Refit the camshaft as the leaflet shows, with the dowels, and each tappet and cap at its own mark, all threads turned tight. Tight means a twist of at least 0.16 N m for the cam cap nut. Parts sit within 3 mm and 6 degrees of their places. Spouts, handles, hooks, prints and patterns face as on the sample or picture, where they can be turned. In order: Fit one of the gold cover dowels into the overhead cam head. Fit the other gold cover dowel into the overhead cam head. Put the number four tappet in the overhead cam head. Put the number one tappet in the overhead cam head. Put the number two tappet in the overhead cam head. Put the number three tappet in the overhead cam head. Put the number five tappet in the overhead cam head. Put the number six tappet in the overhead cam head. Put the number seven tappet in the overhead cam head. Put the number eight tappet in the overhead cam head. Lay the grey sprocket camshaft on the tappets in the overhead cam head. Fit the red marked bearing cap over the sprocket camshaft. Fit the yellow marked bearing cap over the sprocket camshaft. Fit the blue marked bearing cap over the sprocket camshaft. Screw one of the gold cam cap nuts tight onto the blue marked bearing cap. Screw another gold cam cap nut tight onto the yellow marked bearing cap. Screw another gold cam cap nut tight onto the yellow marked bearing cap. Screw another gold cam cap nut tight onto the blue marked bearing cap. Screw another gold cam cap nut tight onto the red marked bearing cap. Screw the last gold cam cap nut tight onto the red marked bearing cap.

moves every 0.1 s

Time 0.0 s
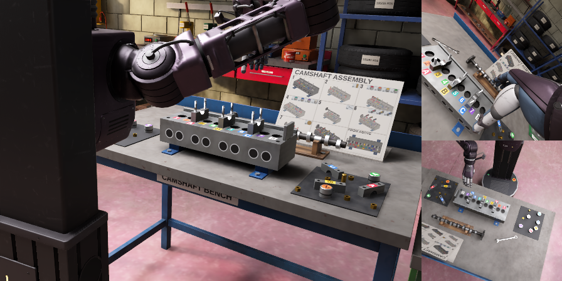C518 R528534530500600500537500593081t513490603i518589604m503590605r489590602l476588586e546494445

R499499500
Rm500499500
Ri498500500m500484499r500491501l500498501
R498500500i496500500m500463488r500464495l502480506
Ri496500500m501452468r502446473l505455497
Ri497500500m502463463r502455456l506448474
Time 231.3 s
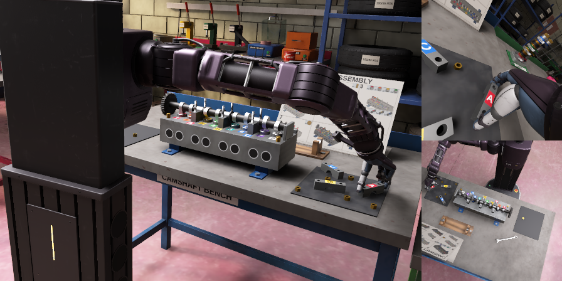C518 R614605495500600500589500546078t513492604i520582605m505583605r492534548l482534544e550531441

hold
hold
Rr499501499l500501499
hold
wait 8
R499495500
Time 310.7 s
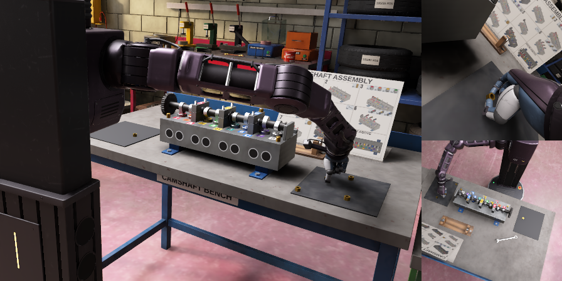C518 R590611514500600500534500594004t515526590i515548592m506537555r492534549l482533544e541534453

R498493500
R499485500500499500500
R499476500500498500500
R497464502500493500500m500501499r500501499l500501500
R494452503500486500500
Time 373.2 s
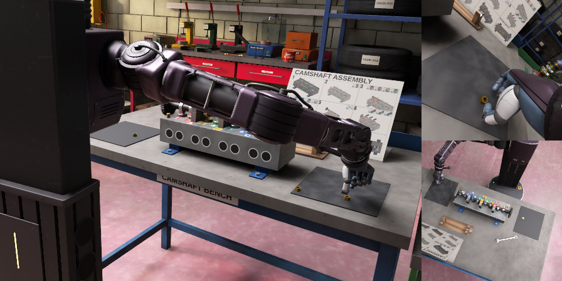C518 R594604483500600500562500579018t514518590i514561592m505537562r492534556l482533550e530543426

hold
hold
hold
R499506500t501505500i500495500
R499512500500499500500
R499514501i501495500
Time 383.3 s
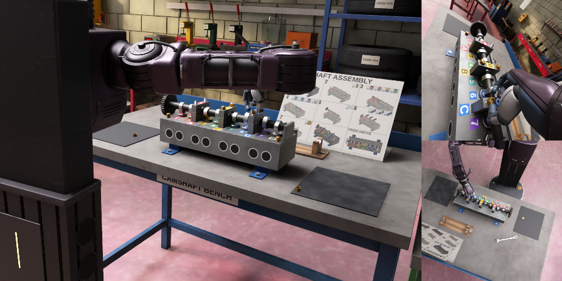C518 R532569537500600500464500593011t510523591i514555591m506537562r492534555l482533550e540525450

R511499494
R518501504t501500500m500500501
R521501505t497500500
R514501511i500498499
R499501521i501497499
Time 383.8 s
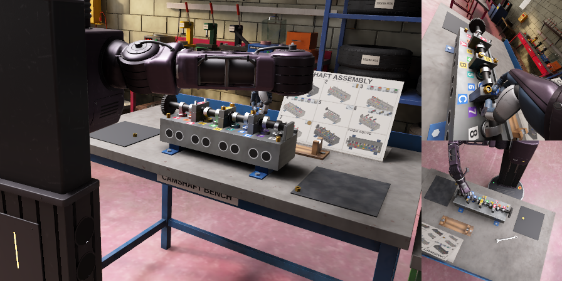C518 R539569537500600500464500593010t515524590i514556592m506537563r492534555l482533550e540525451

R486499518i500499500
R482499504
R481499495
R478500494
R484500488t508500501
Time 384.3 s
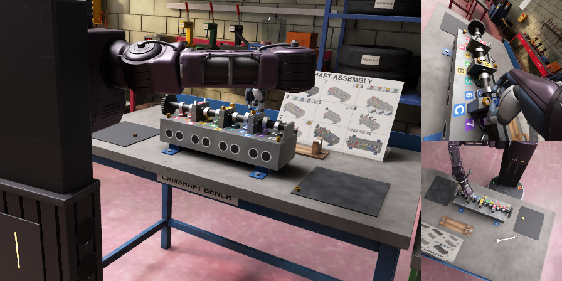C518 R535568541500600501465500594010t506524590i514555592m506537563r492534555l482533550e541523453

R493501477
R501502480t515500501
R511500494t509501499
R518500504t501500499
R521501504
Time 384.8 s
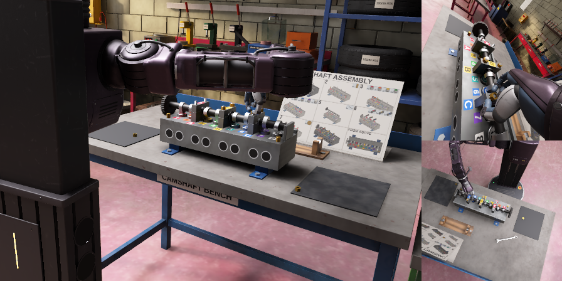C518 R535568536500600500464500593011t517524590i515557592m506537563r492534555l482533550e540526449

R514502511t498500500e501492512
R498501521t498500500e503488522
R486498518e502490518
R482499504
R482499495
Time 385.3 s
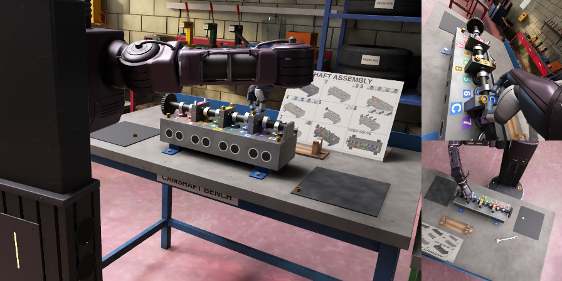C518 R536569542500600500464500593011t513523590i514555592m506537563r492534555l482533550e541522454

R479500495
R484500488t508501501
R493500477
R501501479t517502500
R510499494t509502499
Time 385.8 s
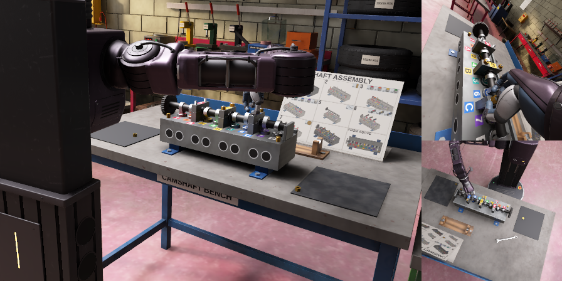C518 R532569535500600500464500593010t515524591i514555592m506537563r492534555l482533550e540526448

R517501507t501500500
R519502511t497499500
R516502507
hold
Rt499500500
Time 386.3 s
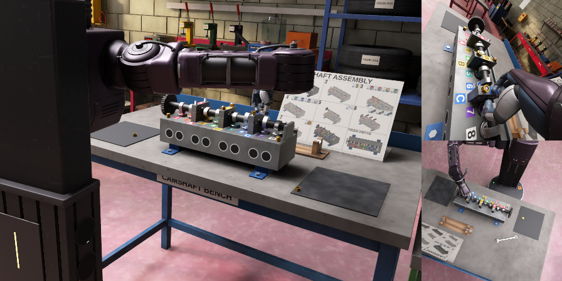C518 R540569538500600500464500593010t515523591i514555592m506537563r492534555l482533550e540524451

hold
hold
R495499510
R491499517
R486499511
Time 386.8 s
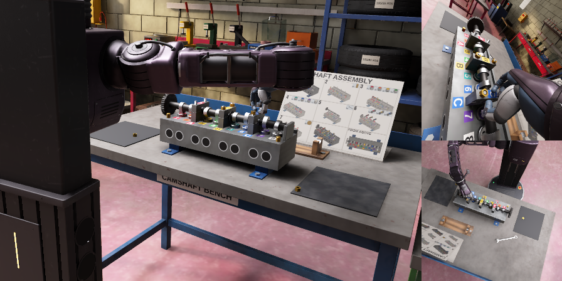C518 R538569541500600500464500593010t514523591i514555592m506537563r492534555l482533550e541523454

R484499499
R481499494
R479499494
R485500484t509500501
R495500475t514500500
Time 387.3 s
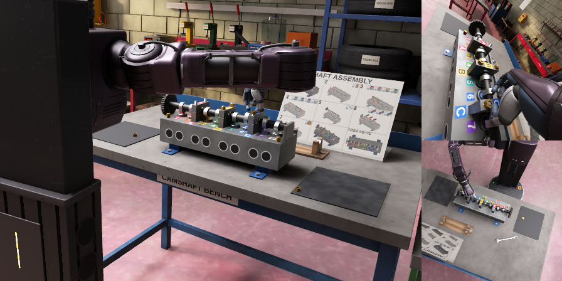C518 R533569540500600501464499593009t500524590i514555592m506537563r492534555l482533550e541524452

R503500479t519499501
R511499495t512500499
R518501505t501500500
R521501506t497500500
R512502513t496500500
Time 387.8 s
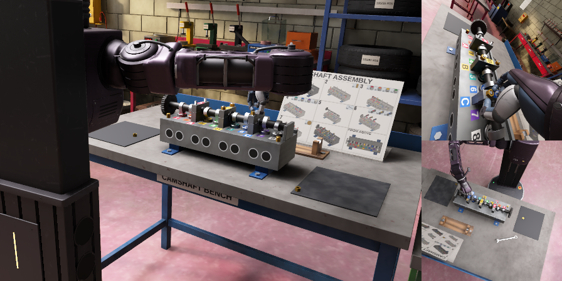C518 R538569536500600500464500593011t517523590i514558592m506537563r492534555l482533550e540525450

R496501521i500497499e502486522
R485499516e502491515
R482497502t499500500e500499500
R481499495i500501500e499503493
R479500494t504501500
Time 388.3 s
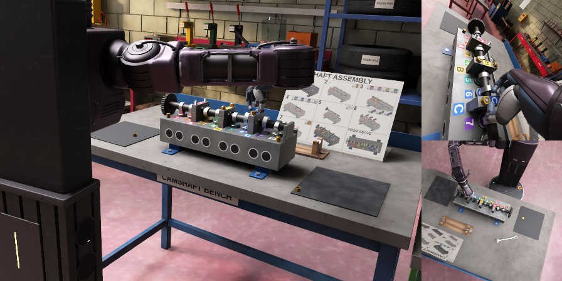C518 R535569541500600500465500594010t507523590i514555591m506537563r492534555l482533550e541522454

R485500486t509501500
R494501476t512501500
R503501481t517501500i500499500
R513499497t507501500
R519501505t501500500
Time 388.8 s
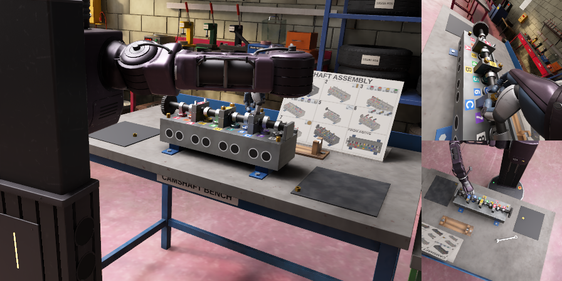C518 R534569535500600500464500593010t517524590i515556592m506537563r492534555l482533550e540525449

R520501505t497500500
R510502512
R496500521
R485499516
R482499502
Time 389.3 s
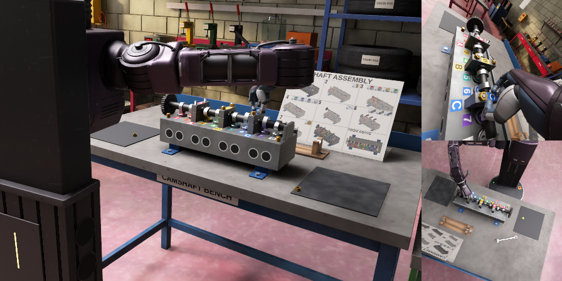C518 R537569542500600500464500593010t514524590i514555592m506537563r492534555l482533550e541522455

R481499495
R479500494
R485501486t509500501
R494501476
R502502481t518500501
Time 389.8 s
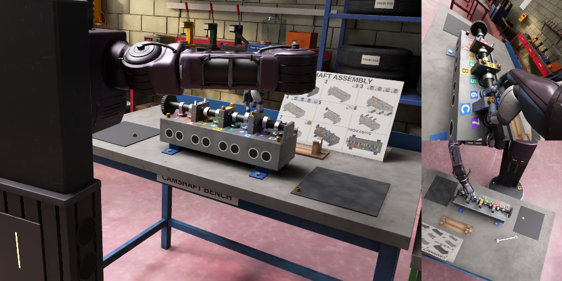C518 R532569537500600500464500593010t511523591i514555592m506537563r492534555l482533550e540525449

R512499497t508501499
R519501505t500500499
R521501506t497500500
R511502513
R496500521t498500500
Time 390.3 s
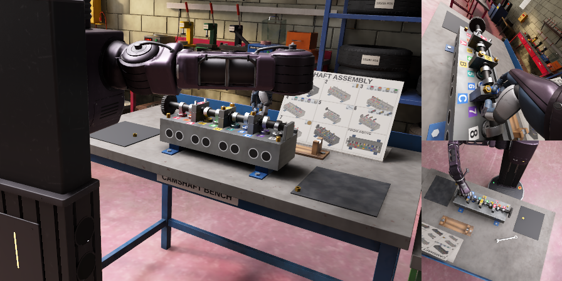C518 R539570538500600500464500593010t516524591i514556592m506537563r492534555l482533550e540524451

R485499515
R482499502
R481499495
R479500494
R485500485t509501501
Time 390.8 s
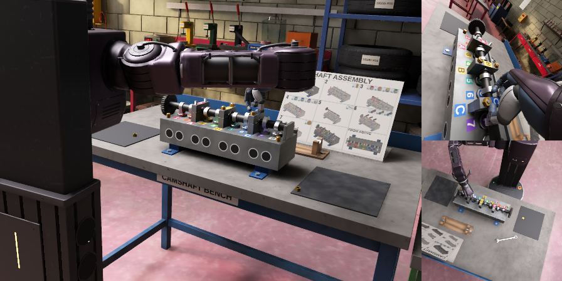C518 R534569541500600501465499594010t504523590i514555592m506537563r492534555l482533550e541523453

R494500476
R503501481t517501500
R513500497t506501499
R519501505t500500499
R520501505t497500500
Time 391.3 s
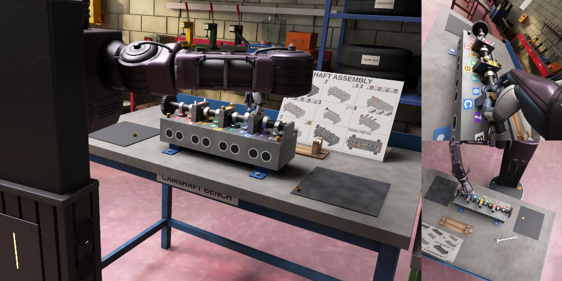C518 R535569536500600500464500593011t517524590i515557592m506537563r492534555l482533550e540525449

R511501512
R496500521
R485499516
R482499502
R482499493
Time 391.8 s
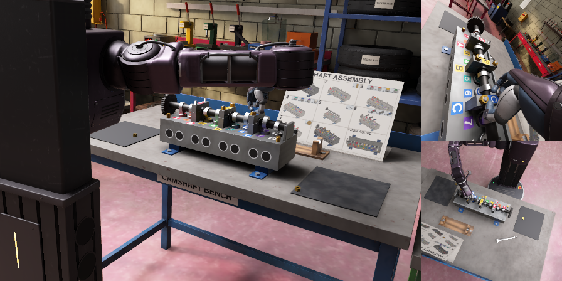C518 R536570542500600500465500593010t512523590i514555592m506537563r492534555l482533550e541523454

R482500492t504500500
R489500491t509500500
R497500489
R502500493t514501499
R506500500t505501499
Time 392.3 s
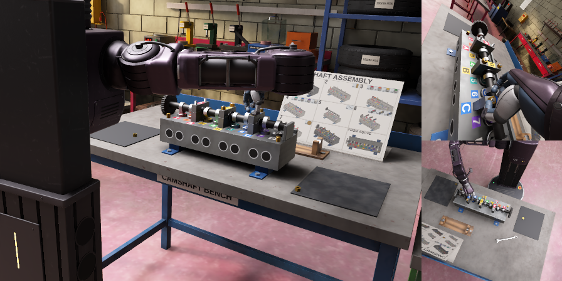C518 R533569538500600500464500593010t516523590i514555592m506537563r492534555l482533550e540525451

Rt499500500
hold
hold
hold
Rt499500500
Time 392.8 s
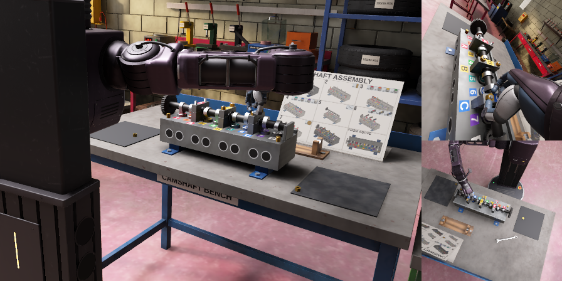C518 R535570538500600500464500593010t515523590i514555592m506537563r492534555l482533550e540525451

hold
hold
R500500500
hold
hold
R499500500
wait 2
Rt500505500i500495500
hold
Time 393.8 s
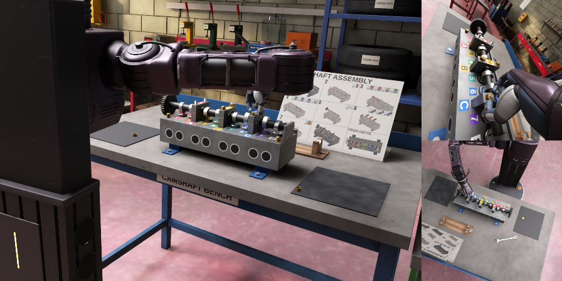C518 R535570538500600500465500593009t514524590i515554592m506537563r492534555l482533550e540525451

Ri500495500
Rt500497500i501495500
Rt501503498i501495497m500500499
Rt502515491i503484489m500500497r500500498l500500498
Rt504526483i506477480
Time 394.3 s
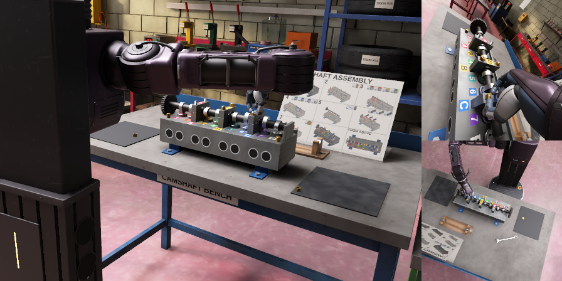C518 R535570538500600500465500594004t515527590i516549591m506537561r492534554l482533549e540525451

Rt504528480i506475477m500500497r500500497l501500498
R498499499500503500500t504529478i506474476m500500497l501501498
R499500500500510500500i507473475r500500498
R499500500500518500500t505528478m500500497r500500498l500500498
R499500500500525500500r500500498l500500498
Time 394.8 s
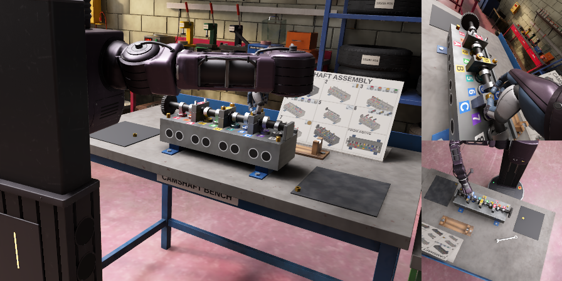C518 R535570538500600500476500597002t514529590i515550592m506537557r492534551l482534547e540525450

R499500500500528500500
R500500500500530500500m500500498r500500498l500500498
R500501500500530500500
R499501500500531500500
R499501500500531500500m500501498r500501498l500501499e500494507
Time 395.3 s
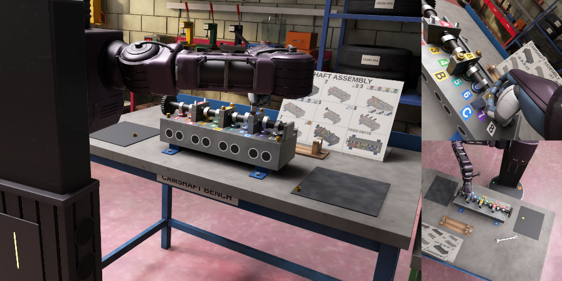C518 R535570537500600500531500595002t513529590i515551592m506537554r492534549l482534544e540526448

R500501500500530501500
R500501500500530501500
R500501500500530500500
R500501500500531500500
R499501500500531500500t507527477r500501500l500501499e501482524
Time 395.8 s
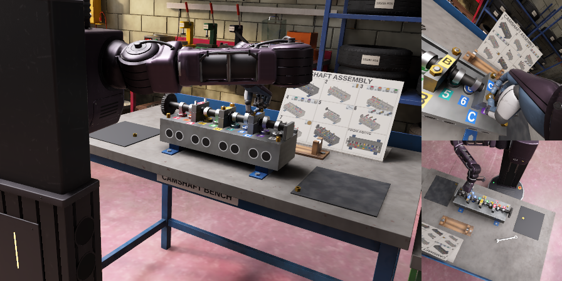C518 R535570537500600500570500571003t512529590i515550592m506538553r492534547l482535543e541522456

R499501500500527501500e499477523
R500501500499519500500e497474519
R499500500500498500500e500502498
hold
hold
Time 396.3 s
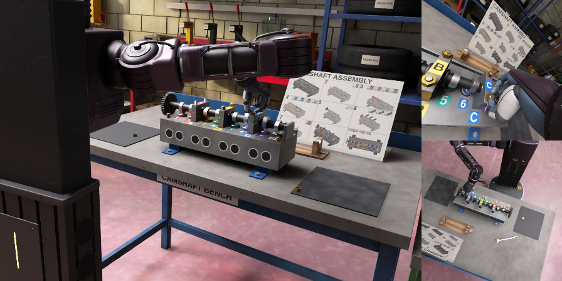C518 R535570537500600501581499559003t511529590i515551592m506538553r492535547l481536543e541518460

hold
hold
R500500500499506500500e499494507
R500501500499512500500e498484512
R500501500499516500500e496475516
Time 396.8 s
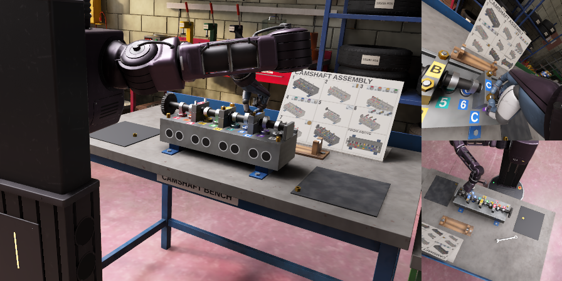C518 R535570537500600500586500551003t510529590i516551592m506538553r492535547l481536543e541515462

R500501499500516501500e494473516
R501501499500511500500t511527476r499501499
hold
hold
hold
R500500500500500500500
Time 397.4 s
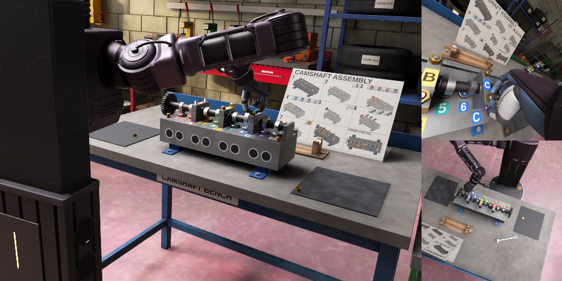C518 R535570538500600500591500541003t509529590i516551592m506538553r491536547l481536542e539508467

hold
hold
hold
R500500499500502500500t508519488i503480487
R501500499499502500500t502504498i501496498
Rt500498500i500502500
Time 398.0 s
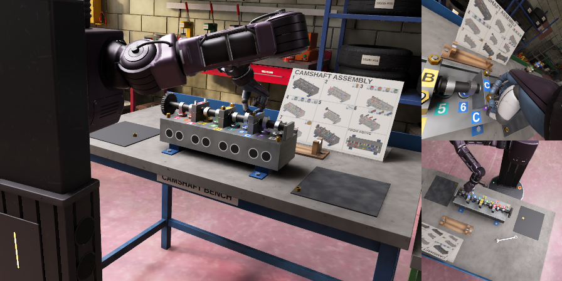C518 R535569538500600500592500540003t509528591i516550592m506538553r491536547l481536542e539508467

Rt500496500i499505500
R499500499t500491500i499509500m500500501r500499501l500499501
Rt502487499i498511499m500499504l500499502
R498498500t503492500i498507499m500500505r500498505l500499503
R498496500500499500500t503497500m500500505l501498505
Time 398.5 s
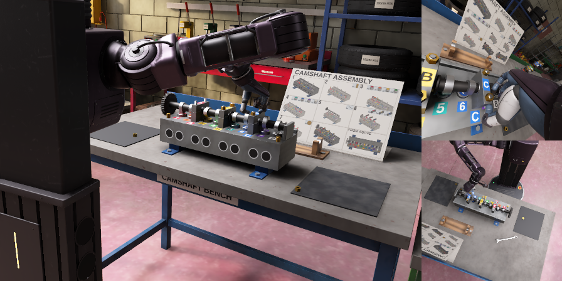C518 R535570537500600500592500540020t511517590i514561592m506537556r491535548l481535544e539508467

R499491500500492500500t502501500i499500500m500500505l501499503
R499486500500486500500r500501503
R501480497500486500500t501501500m500499503r500501503l500500501
R504479493500489500500
R512490481500486500500l500500501
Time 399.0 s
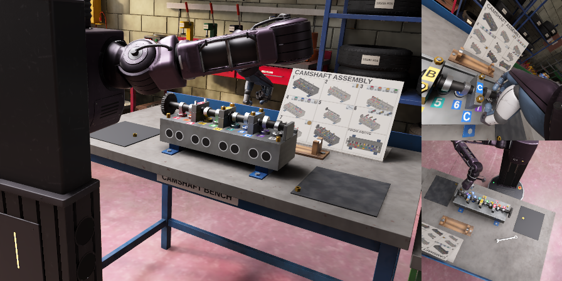C518 R536562536500600500584500555019t513518590i514561592m506537562r491535554l482533548e540510459

R520506469500479500500r500499501l500500501
R527520460501472500500e490576434
R528528457500469500500l501500501e479568437
R529533457499468499500e474547446
R528535458499468499500e474530456
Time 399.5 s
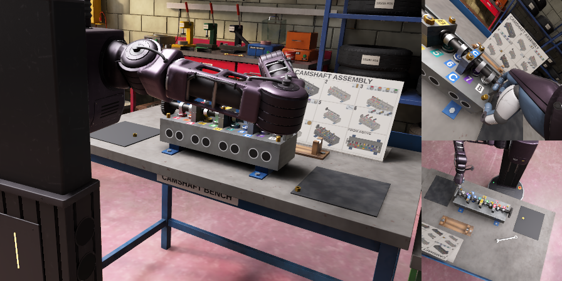C518 R550573515499600500546501589018t514518590i514561592m506537562r491534555l482533549e533539431

R528535460500467499500l500500501e477522467
R527537461500467499500e482517478
R524541465500468499500e490513490
R521542469500469499500e497508499
R516541477500473499500e502505505
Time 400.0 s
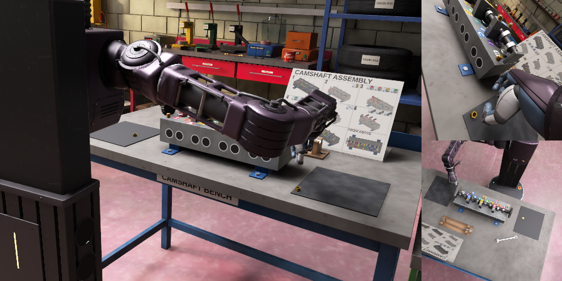C518 R562593497499600500495500600018t514518590i514561592m506537562r491534555l482533550e526547422

R511536485500480499500e505503509
R505529492500488499500e505503508
R501521497500494499500e503503506
R499511500
R499503501
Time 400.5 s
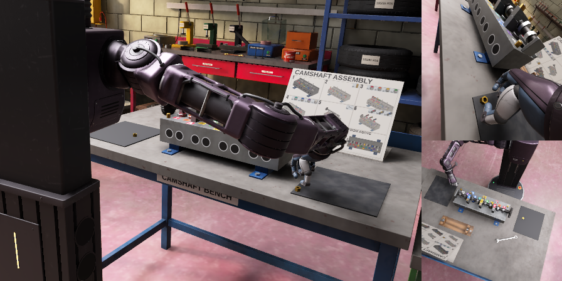C518 R564604494500600501480500598018t514518590i514561592m506537562r491534555l482533550e527548424

R499500501499500500500
hold
hold
R499506500500499500500t501505500i501495500
R499512501500498500500
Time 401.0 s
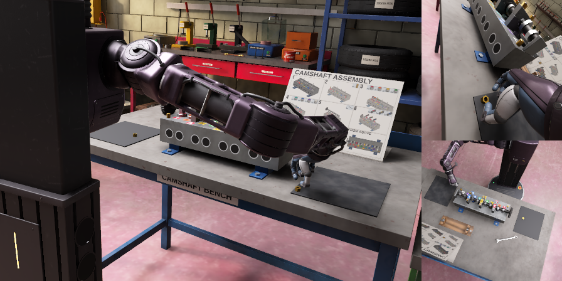C518 R564606494500600500479500598015t514520591i514559592m506537562r491534555l482533550e527548425

R499514501i501495500
R499512501i500495500
R499509500i500495500
R499505500t499497500i500495500
R499502501i501495500
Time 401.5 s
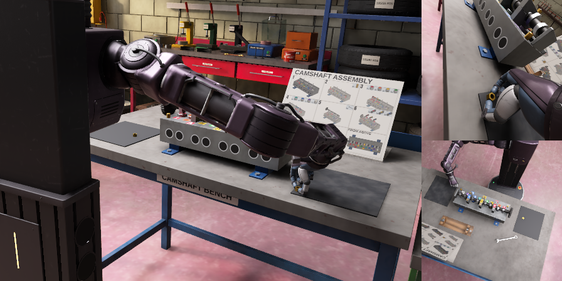C518 R564610494500600500478500597009t514523591i515552592m506537562r491534555l482533550e528549426

Rt500499500i500499500
Rt501504499i501498499l501500499
Rt501508498i501496498m500500497r500500497l501500498
Rt501508497i501494497
Rt501507498l500500498
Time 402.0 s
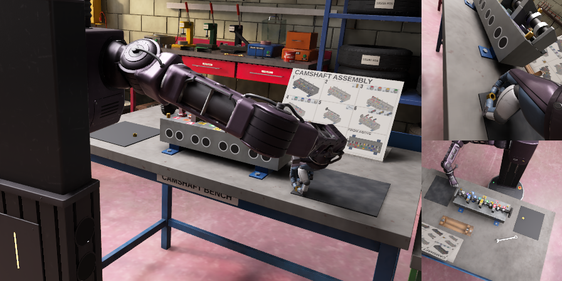C518 R564611494500600500478500598004t515526589i516549591m506537559r491534553l482533548e528549426

Ri501495498m500500497r500500498l500500498
R499497500r500500498
R499494500t500506498i501494497m500500497r500500498l501500498
R499487500500499500500i501493497m500500497r500500498
R499477501
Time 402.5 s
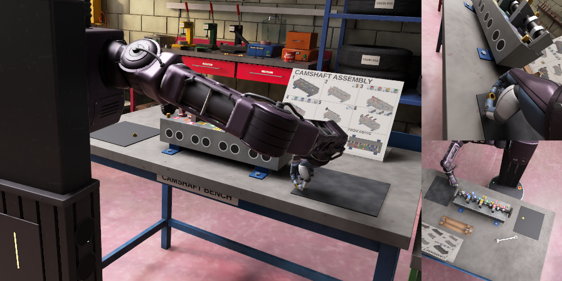C518 R564607494500600500477500597004t515526590i516549591m506537555r492534550l482533545e528548426

R498466502500497500500m500500498r500501498l500500498
R497455503500494500500
R493448509500490500500e507479503
R486444517500487500500m500501499r500501498l500501499e511471508
R477447529500484500500
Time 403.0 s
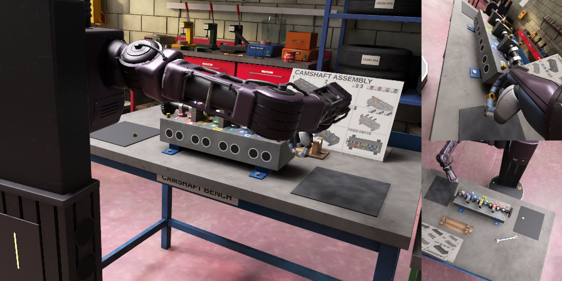C518 R561584499500600500463500593004t514526590i516549592m506537553r492535548l482534543e530540426

R469453538500484500500
R465462544500484500500
R461471547500484501500
R458478550500483501500
R457484551500484500500
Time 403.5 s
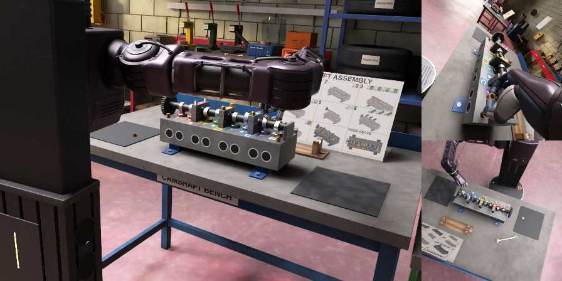C518 R543568521500600500438500579004t514526590i516549592m506538553r492535547l482534543e538530440

R457487552500484500500
R457489552500484500500
R457489552500484500500
R457489552501484500500e499478559
R457489553501484501500e494480562
